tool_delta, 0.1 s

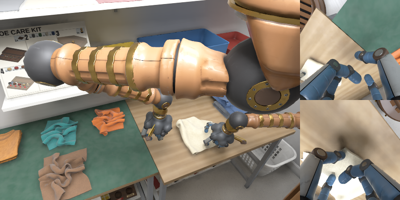R 368 898 710, -14 94 31, -94 -3 -34, 40, tips 0 -30 179, -21 0 142, 0 30 179, -72 0 179. L 35 751 630, -5 99 16, -94 1 -34, 39, tips 0 30 179, -21 0 142, 0 -29 179, -72 0 179. Base. Camera 920, 0 64 77, 100 -1 0

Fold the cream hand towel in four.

R500500501500500500499t500500500i500500501m500500500r500500500 L500500500t500500500i500500500m500500500r500500500 B500500500
